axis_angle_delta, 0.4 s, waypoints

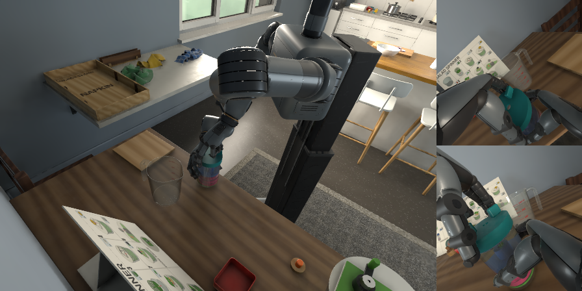R 359 154 59, -38 82 -42, 91 42 -1, 80, tips 16 -3 124, 28 93 125, 6 94 125, -17 92 121. L 357 154 142, 1 1 -100, -74 -67 -1, 96, tips 16 12 122, 29 -105 124, 6 -107 125, -13 -41 61. Base. Camera 436 794 747, -12 -75 -65, -99 8 10

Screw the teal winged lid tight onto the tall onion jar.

right position: 0.0 0.1 -0.1; rotation: -0.54 0.65 0.53 0.1; gripper: 6.5; thumb: 0.2 4.2 0.0; index: -0.2 -2.5 -0.1; middle: 0.0 -1.3 -0.1; ring: 0.0 -0.7 0.0
left position: 0.1 -0.2 1.9; rotation: -0.08 0.05 1.00 5.3; thumb: 0.0 0.1 0.0; index: 0.1 -0.2 0.0; middle: 0.0 -0.1 -0.1; ring: 0.0 0.0 0.4
base: 0.0 0.0 0.0
